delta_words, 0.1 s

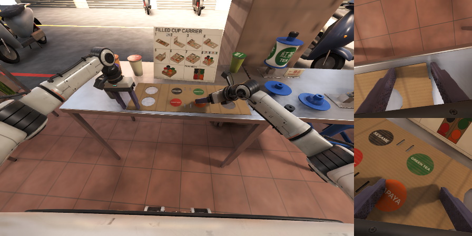R 165 445 520, -36 69 63, 87 0 49, 108. L -246 448 451, 10 100 1, -99 9 12, 70. Base. Camera 1264, 0 77 64, 100 0 0

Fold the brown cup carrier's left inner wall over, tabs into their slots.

R right 1 down 13 near 3 tipnear 2 tipleft 1 L right 6 down 1 tipnear 1 tipright 1 close 1 B500500500
